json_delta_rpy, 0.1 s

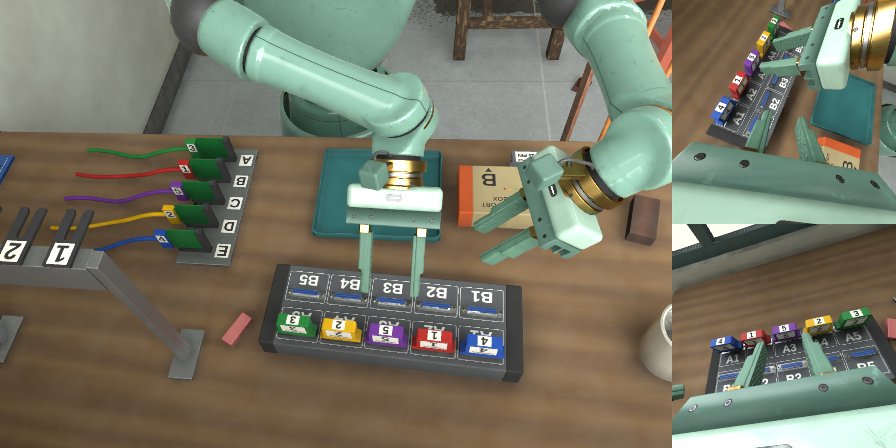R 730 64 114, 78 -15 -61, -19 -98 0, 49. L 696 189 140, 0 -67 -74, -100 0 0, 34. Camera 1034 50 724, -55 -7 -83, 4 99 -11

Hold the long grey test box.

{"right": {"position": {"x": -0.2, "y": 1.1, "z": -0.3}}, "left": {"position": {"x": 0.0, "y": 0.1, "z": 0.0}}}
